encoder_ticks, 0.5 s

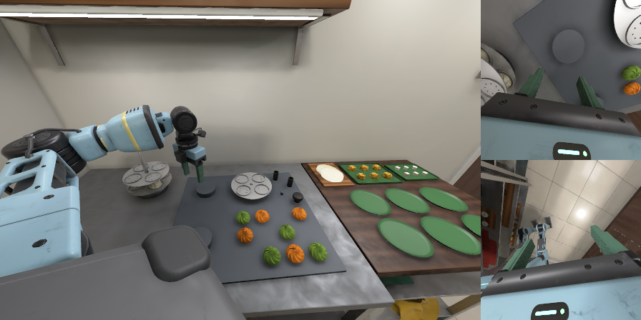R joints 45 124 11 120 -47 95 -149, 314 -386 1153, 0 0 -100, 0 -100 0, 110. L joints 107 96 -72 110 94 -97 28, 363 540 955, -1 0 -100, 24 -97 0, 65. Torso joints 388. Base. Head 49 32. Camera 180 68 1313, 56 64 -52, 75 -66 0
2554,3464,2175,3417,1518,3133,351,110,3266,3143,1230,3301,3113,950,2367,65,388,0,0,2048,2603,2407

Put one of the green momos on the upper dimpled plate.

2555,3464,2175,3417,1518,3133,351,110,3230,2994,1249,3403,3085,958,2572,56,388,0,0,2048,2603,2407
